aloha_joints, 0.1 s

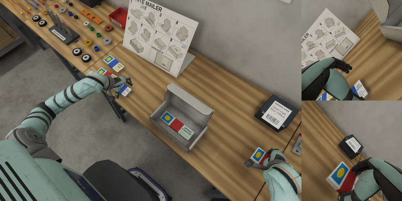R joints 35 66 -27 104 71 -81 65, 531 -357 957, 0 -1 -100, 100 -9 0, 50, tips 13 10 104, 18 72 105, 3 73 105. L joints 17 49 -9 126 69 -106 69, 441 289 947, 0 0 -100, -100 1 0, 81, tips 12 7 104, 17 -86 105, 3 -86 105. Torso joints 283. Base. Camera 213 -143 1678, 32 35 -88, 63 -77 -8
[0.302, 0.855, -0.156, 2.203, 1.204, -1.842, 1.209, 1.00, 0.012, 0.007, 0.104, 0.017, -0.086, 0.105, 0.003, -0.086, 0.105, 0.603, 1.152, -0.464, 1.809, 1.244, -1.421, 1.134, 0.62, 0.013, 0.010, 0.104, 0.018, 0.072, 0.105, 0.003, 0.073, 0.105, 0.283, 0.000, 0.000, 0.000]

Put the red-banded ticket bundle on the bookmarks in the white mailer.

[0.243, 0.910, -0.041, 2.113, 1.236, -1.725, 1.051, 1.00, 0.013, 0.008, 0.104, 0.017, -0.087, 0.105, 0.003, -0.086, 0.105, 0.604, 1.151, -0.464, 1.808, 1.244, -1.421, 1.133, 0.44, 0.014, 0.027, 0.102, 0.018, 0.062, 0.104, 0.003, 0.067, 0.104, 0.283, 0.000, 0.000, 0.000]
